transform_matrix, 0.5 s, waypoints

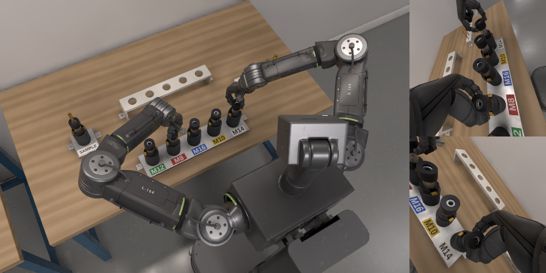R 465 -132 152, -29 -7 -95, 92 25 -30, 32, tips 12 15 105, 21 60 106, 6 61 105, -8 34 48, -18 34 44. L 464 134 153, -17 25 -95, -54 78 30, 33, tips 13 -16 105, 20 -61 105, 5 -61 105, -8 -34 48, -18 -35 43. Base. Camera -79 367 1284, 38 -26 -89, -48 -87 5
right matrix: -0.264 0.919 -0.294 0.465 0.965 0.254 -0.073 -0.132 0.008 -0.303 -0.953 0.152; gripper: 0.032; thumb: 0.012 0.015 0.105; index: 0.021 0.060 0.106; middle: 0.006 0.061 0.105; ring: -0.008 0.034 0.048; little: -0.018 0.034 0.044
left matrix: -0.822 -0.544 -0.168 0.464 -0.570 0.784 0.246 0.134 -0.002 0.298 -0.954 0.153; gripper: 0.033; thumb: 0.013 -0.016 0.105; index: 0.020 -0.061 0.105; middle: 0.005 -0.061 0.105; ring: -0.008 -0.034 0.048; little: -0.018 -0.035 0.043
base: 0.000 0.000 0.000

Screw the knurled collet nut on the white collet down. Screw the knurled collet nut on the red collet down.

right matrix: 0.875 0.463 -0.143 0.464 0.485 -0.835 0.259 -0.135 0.001 -0.296 -0.955 0.152; gripper: 0.018; thumb: 0.015 0.031 0.101; index: 0.019 0.050 0.104; middle: 0.005 0.051 0.103; ring: -0.009 0.035 0.047; little: -0.018 0.034 0.043
left matrix: -0.806 0.565 0.175 0.461 0.592 0.771 0.237 0.133 -0.001 0.294 -0.956 0.153; gripper: 0.018; thumb: 0.013 -0.032 0.101; index: 0.019 -0.053 0.103; middle: 0.005 -0.052 0.102; ring: -0.008 -0.035 0.047
base: -0.001 0.000 0.000
